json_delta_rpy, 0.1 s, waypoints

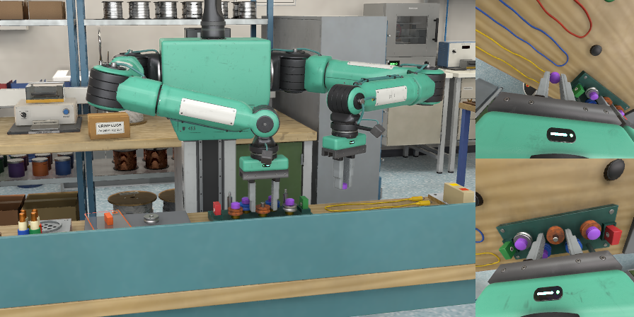R 542 63 43, 0 0 -100, 6 -100 0, 43. L 530 267 88, 0 0 -100, 49 -87 0, 21. Base. Camera 1965 -223 500, -96 15 -23, 16 99 0

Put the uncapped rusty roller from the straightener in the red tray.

{"right": {"position": {"x": 0.5, "y": -0.3, "z": 0.1}, "grip": 0.00}, "left": {"position": {"x": 0.2, "y": -0.6, "z": 0.1}, "rotation": {"roll": 0.1, "pitch": 0.4, "yaw": 0.0}, "grip": 0.00}}
